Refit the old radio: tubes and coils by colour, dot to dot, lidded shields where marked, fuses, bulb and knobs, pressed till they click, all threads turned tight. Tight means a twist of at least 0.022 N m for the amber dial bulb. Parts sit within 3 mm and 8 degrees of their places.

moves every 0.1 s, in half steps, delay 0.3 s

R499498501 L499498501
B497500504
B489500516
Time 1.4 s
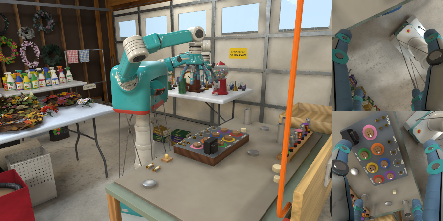C516 R530550543499600500534500594126t500427623i572500623m500572623r428500623e462509518 L553565630500600501467501406126t500573623i573500623m500427623r427500623e558523701

B478499533
B469500548
R494492505 L493494504 B461501559
B456501572
R501498502 L500498503 B453501582
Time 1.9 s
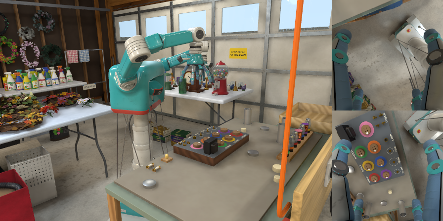C516 R530550549499600500528500596126t500427623i572500623m500572623r428500623e463509520 L548565637500600501472501404126t500573623i573500623m500427623r427500623e551523706

B454503586
B456504587
B462505582
B471507572
B481508559
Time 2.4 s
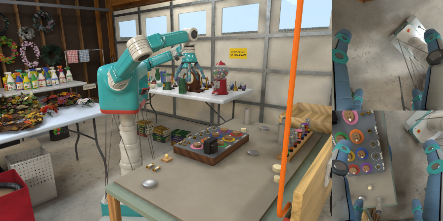C516 R524550570499600500509500600126t500427623i572500623m500572623r428500623e466509528 L525565660500600501491501400126t500573623i573500623m500427623r427500623e516523728

B492509544
R502500499 L504500498 B504510530
B517510517
R504500500 B530510505
R505500496 L505500496 B541510499
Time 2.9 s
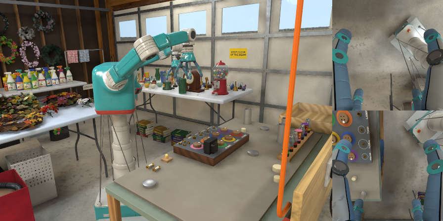C516 R526550587500600500493500600126t500427623i572500623m500572623r428500623e473509536 L512565676500600501507501400126t500573623i573500623m500427623r427500623e490523742

B550509504
L502498501 B557509508
R501498504 B562509510
B565509512
B565509511
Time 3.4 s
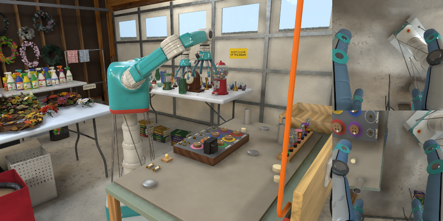C516 R553550601500600500482500598126t500427623i572500623m500572623r428500623e503509545 L530565688500600501518501402126t500573623i573500623m500427623r427500623e498523751

B562509509
B556510505
B548510501
B538510496
B527511490
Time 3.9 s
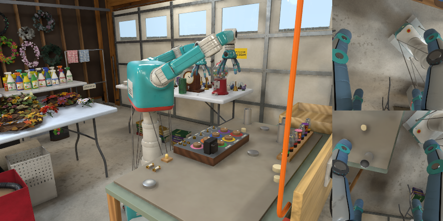C516 R593550623499600499471500596126t500427623i572500623m500572623r428500623e549509562 L560565707499600501530501405126t500573623i573500623m500427623r427500623e519523765

B514511484
B503512478
B499511482
B498509490
B498509486
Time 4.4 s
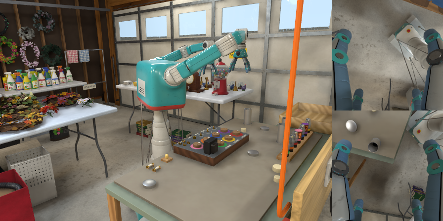C516 R609550631499600499469501595126t500427623i572500623m500572623r428500623e571509571 L574566714499600501532501405126t500573623i573500623m500427623r427500623e532523773

B498509481
B498508477
B498507473
B498506469
R500498498 B498505463
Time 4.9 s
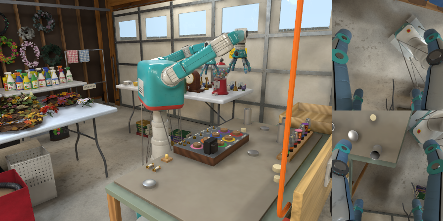C516 R605550624499600499475500597126t500427623i572500623m500572623r428500623e565509566 L576565709499600501526501403126t500573623i573500623m500427623r427500623e538523770

L500498498 B498504459
B499502456
B499500452
B499499447
L499498498 B500497443
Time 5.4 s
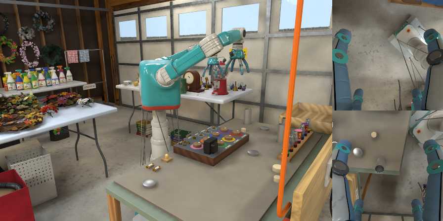C516 R597550608499600500488500599126t500427623i572500623m500572623r428500623e550509557 L579565697500600501513501401126t500573623i573500623m500427623r427500623e550523764

R499498498 B501495441
B501493436
L499498498 B501491432
R497498499 B501489430
B501486429
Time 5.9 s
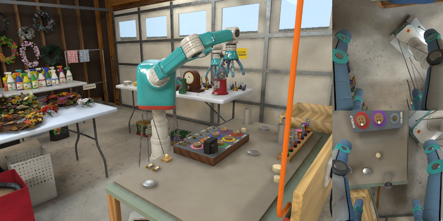C516 R582550588499600500508500600126t500427623i572500623m500572623r428500623e526509548 L582565678500600501492501400126t500573623i573500623m500427623r427500623e567523750

L502498499 B501484429
B501481431
R500498500 B500479430
B499476429
B498473425
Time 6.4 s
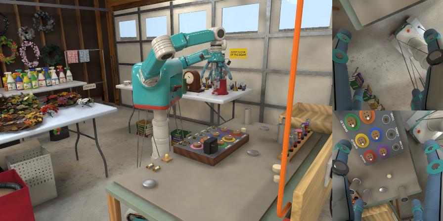C516 R556550565499600500536500593126t500427623i572500623m500572623r428500623e492509542 L582565651500600501465501406126t500573623i573500623m500427623r427500623e587523725

B498470420
L497498498 B499467423
B499464427
R500498500 B498460431
B498457434
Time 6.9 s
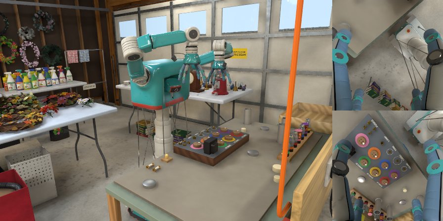C516 R522550549499600500563500578126t500427623i572500623m500572623r428500623e455509547 L574565623501600501437501422126t500573623i573500623m500427623r427500623e601523692

B499454431
B499451425
B501448424
B503446417
B506444413
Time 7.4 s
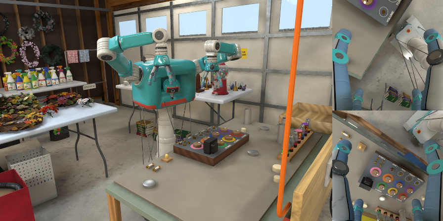C516 R486550544499600500584500555126t500427623i572500623m500572623r428500623e421509563 L557565599501600501416501445126t500573623i573500623m500427623r427500623e604523655

B509441433
R504498498 L504500498 B509439439
B509437441
B508434445
B507432447
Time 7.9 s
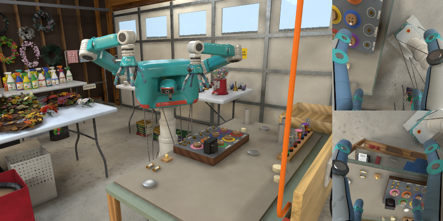C516 R446550550500600501597500524126t500427623i572500623m500572623r428500623e391509590 L532565579501600500403501475126t500573623i573500623m500427623r427500623e595523618

B506430449
B506427452
B505425456
B505423458
R500498500 B504421462
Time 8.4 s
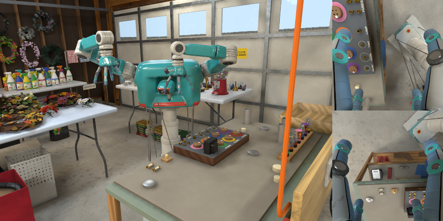C516 R418550563500600501600500497126t500427623i572500623m500572623r428500623e375509617 L508565567501600500400501503126t500573623i573500623m500427623r427500623e579523586

B504419466
B503417469
B503415473
B502413477
B502412481
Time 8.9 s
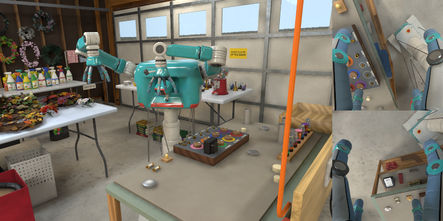C516 R398550578500600501597500475126t500427623i572500623m500572623r428500623e368509640 L486565561501600500403501525126t500573623i573500623m500427623r427500623e559523564

B501410485
B500409490
B500407495
B500406499
B499405504
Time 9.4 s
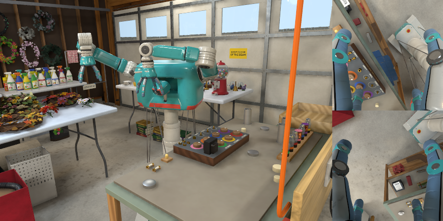C516 R386550590500600501592500460126t500427623i572500623m500572623r428500623e366509657 L471565560501600500408501540126t500573623i573500623m500427623r427500623e543523551

B498404509
R503496502 B497403513
L503496502
hold
R496498504
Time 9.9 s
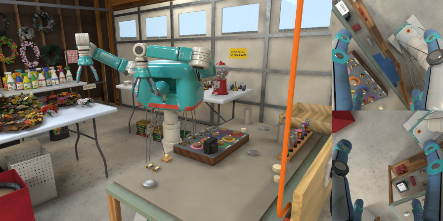C516 R382550592500600501590500456126t500427623i572500623m500572623r428500623e366509663 L466565559501600500410501543126t500573623i573500623m500427623r427500623e535523546

R495498506
hold
hold
R506498495
hold
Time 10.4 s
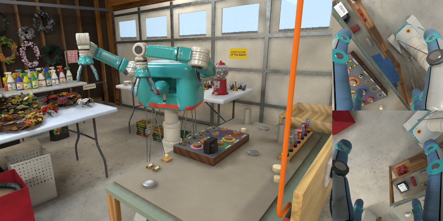C516 R381550597500600500588500453126t500427623i572500623m500572623r428500623e367509666 L464565561501600499411501546126t500573623i573500623m500427623r427500623e534523546

L505496504
hold
B500500500 E501500
R501498498 L500498500 E513497
R512498486502498501500 L512498495500498500500 E536492
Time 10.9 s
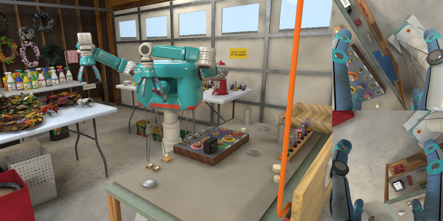C516 R386550588500600501592501461126t500427623i572500623m500572623r428500623e366509656 L471565559501600500408501539126t500573623i573500623m500427623r427500623e542523550

R503498491500498500500 L503504491 E567484
R489496520 L487492516500502500500 E599477
E626471
R502498499 E646466
E656464
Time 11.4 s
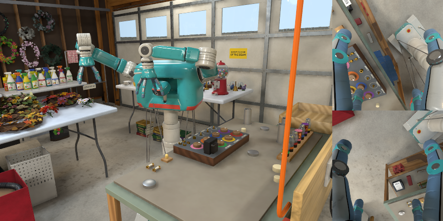C516 R386550586500600501592500461126t500427623i572500623m500572623r428500623e366509654 L472566558501600500407501538126t500573623i573500623m500427623r427500623e543523549

L497498503 E656464
L499496506498500500500 E647466
E628470
L502498500 E601477
E567484
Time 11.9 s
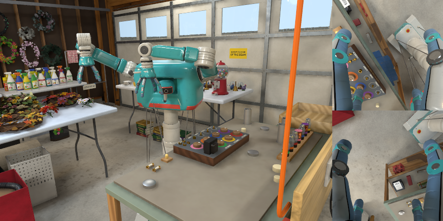C516 R386550587500600501592500462126t500427623i572500623m500572623r428500623e366510656 L471565559501600500408501539126t500573623i573500623m500427623r427500623e542523550

hold
hold
hold
hold
hold
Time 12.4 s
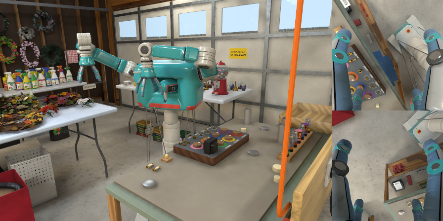C516 R386550587500600501592500462126t500427623i572500623m500572623r428500623e366510656 L472565559501600500408501539126t500573623i573500623m500427623r427500623e542523550

hold
hold
L518502497500488500500t500492500i491500500m500509500r509500500
L541506491500474500500t500488500i488500500m500512500r512500500
L574514481500454500500t500489500i489500500m500511500r511500500
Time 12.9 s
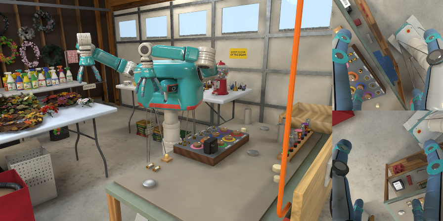C516 R386550587500600501592500462126t500427623i572500623m500572623r428500623e366510656 L471565559501600500408501539126t500573623i573500623m500427623r427500623e542523550

L599518475500438500500t500491499i490500499m500510499r510500499
L614522470500428500500t500494500i489500500m500511500r511500500
L622524468500422500500t500495500i489500500m500511500r511500500
L626526466500420500500t500495500i488500500m500512500r512500500
L626526466500420500500t500493500i488500500m500512500r512500500
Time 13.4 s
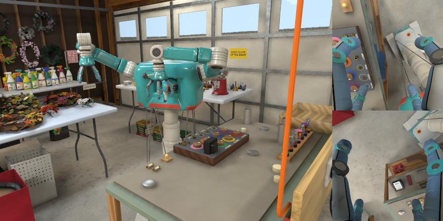C516 R386550587500600501592500462126t500427623i572500623m500572623r428500623e366510656 L489569554501600500400501501102t500558623i557500623m500443623r443500623e557524548

L625524468500420500500t500492500i488500500m500512500r512500500e617502543
L625524468500420500500t500492500i490500500m500510500r510500500e612498555
L625524468498422499500t500492500i495500500m500505500r505500500
L626524466498422499500t500491500i496500500m500504500r504500500
L626524466500420500500t500496500i493500499m500507499r507500499
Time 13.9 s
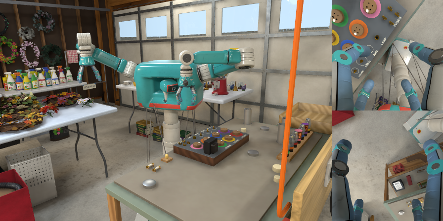C516 R386550587500600501592500462126t500427623i572500623m500572623r428500623e366510656 L522577545500600500426500433075t500548623i540500623m500460623r460500623e591526554

L626524466500420500500t500484496i474500491m500526491r526500491
L625526468500420500500t500495500i501500500m500499500r500500499
L625526468500420500500i507500502m500493502r493500502
L626524466500422500500
L626524466500422500500
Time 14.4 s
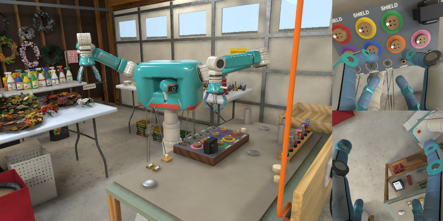C516 R386550587500600501592500462126t500427623i572500623m500572623r428500623e366510656 L555584536500600500490500400042t500533622i523500620m500477620r477500620e616527572

L625524468500422500500i502500500m500498500r498500500
L625526468500422500500
L625526468500422500500
L625526468500420500500
L622528468500422500500
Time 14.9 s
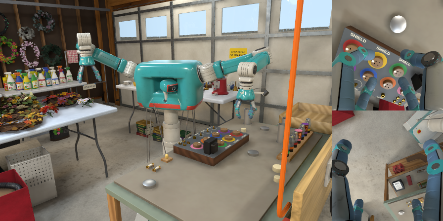C516 R386550587500600501592500462126t500427623i572500623m500572623r428500623e366510656 L589591527500600500560501420056t500535623i534500623m500466623r466500623e626527587

L622528468498422499500
L615530469498426499500
L604530474500434500500
L576528482500452500500
L546524487498470499500
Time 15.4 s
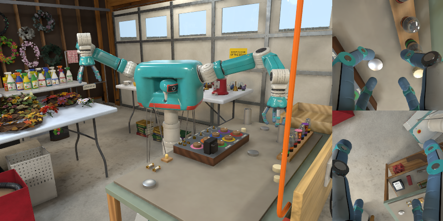C516 R386550587500600501592500462126t500427623i572500623m500572623r428500623e366510656 L622600518499600500598500482056t500535623i535500623m500466623r466500623e627529589

L522512495
L507502500501496498500
hold
hold
hold
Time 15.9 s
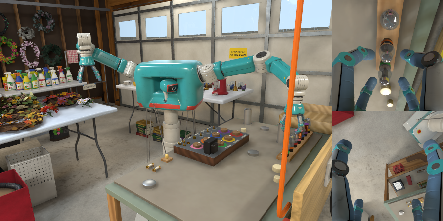C516 R386550587500600501592500462126t500427623i572500623m500572623r428500623e366510656 L637606514500600500599500514056t500535623i535500623m500466623r466500623e626533583

hold
L499496502
L499494502
hold
hold
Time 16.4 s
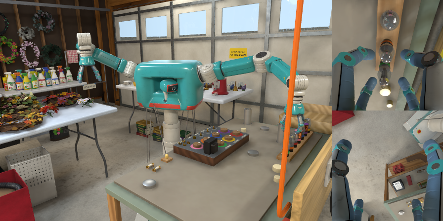C516 R386550587500600501592500462126t500427623i572500623m500572623r428500623e366509656 L637606514500600500599500514056t500535623i535500623m500466623r466500623e625533583

hold
L500512504t500495500i495500500m500505500r505500500
L500528504
L500548504499498502500t500495500i495500500m500505500r505500500
L499564502t500495500i495500500m500505500r505500500
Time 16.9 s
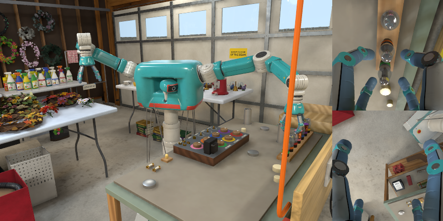C516 R386550587500600501592500462126t500427623i572500623m500572623r428500623e366509656 L637606514500600500599500514055t500534623i534500623m500466623r466500623e625533583

L499572502t500495500i495500500m500505500r505500500
L502570501t500495500i495500500m500505500r505500500
L502556501t500495500i495500500m500505500r505500500
L501536503t500495500i495500500m500505500r505500500
L499516502t500495500i495500500m500505500r505500500
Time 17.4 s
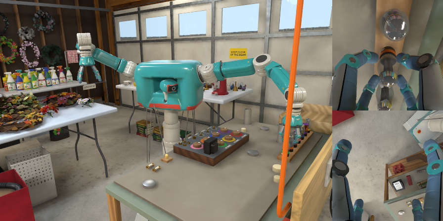C516 R386550587500600501592500462126t500427623i572500623m500572623r428500623e366510656 L636621515500600500599500515039t500526623i527500623m500473623r473500623e625537580

Lt500495500i495500500m500505500r505500500
Lt500499500i495500500m500503500r505500500
Lt500493497i490500496m500511496r510500496
L500496500t500478487i470500481m500530481r529500481
L502478501t500467475i458500462m500543462r542500462
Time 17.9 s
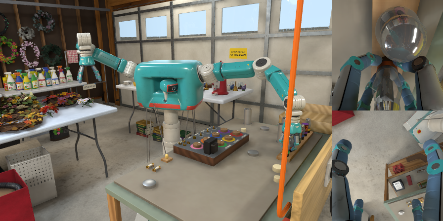C516 R386550587500600501592500462126t500427623i572500623m500572623r428500623e366509656 L636628515500600500599500515028t500520624i521500624m500479624r479500624e624542578

L499456502t500465472i456500456m500544456r543500457
L496438502i457500457m500544457r543500458
L490428505500502500500t500467473i457500458m500544458r542500459
L459422512500510500500
L426424519500518500500
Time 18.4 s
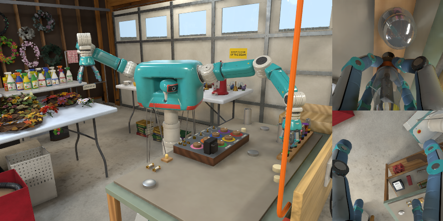C516 R386550587500600501592500462126t500427623i572500623m500572623r428500623e366510656 L636624515499600500599501515023t500518622i519500622m500481622r482500622e625540579

L400440524500524500500
L386462527500528500500
L380480528500530500500
L380490528502530501500
L391496526502526501500
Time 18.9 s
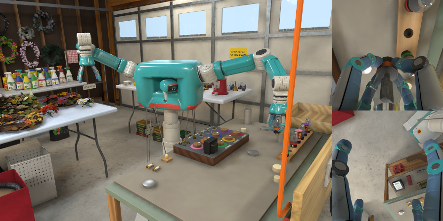C516 R386550587500600501592500462126t500427623i572500623m500572623r428500623e366509656 L619606519500600499600500500023t500518622i519500622m500481622r482500622e627530587

L405502523500524500500
L419504520500520500500
L424504518500518500500
L409504520502522501500e480508464
L391508526501526503500
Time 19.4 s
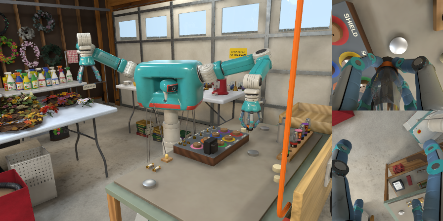C516 R386550587500600501592500462126t500427623i572500623m500572623r428500623e366509656 L590604525500600500597500476023t500518622i519500622m500481622r482500622e626530586

R499498502 L380508528499530502500
L379512530500530500500
L385514529500528500500
L398514526500524500500
L427516518499518502500
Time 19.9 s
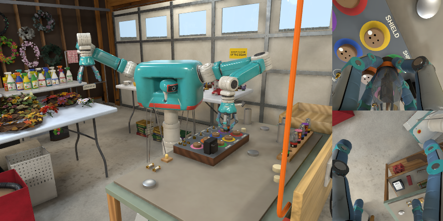C516 R386550587500600501592500462126t500427623i572500623m500572623r428500623e366509656 L562607532500600500589500454023t500518622i519500622m500481622r482500622e620533575

L455516512499510502500
L481510507500504500500
hold
hold
hold
